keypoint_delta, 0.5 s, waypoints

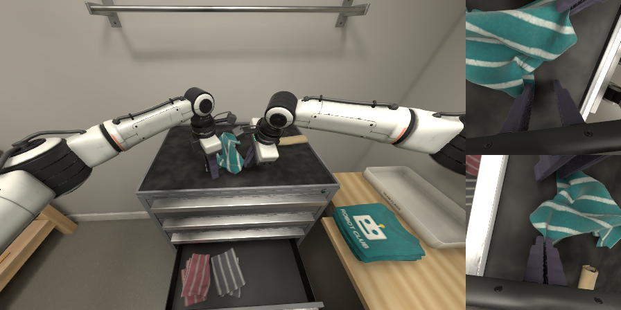R 54 378 407, -19 92 34, -15 -37 92, 3. L -74 407 395, 4 100 3, 47 1 -88, 36. Base. Head -3 40. Camera 1381, 0 64 77, 100 0 0

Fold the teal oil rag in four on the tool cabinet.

R499500501502501495500498503 L504502478499499500504501492 B499500500 E501503
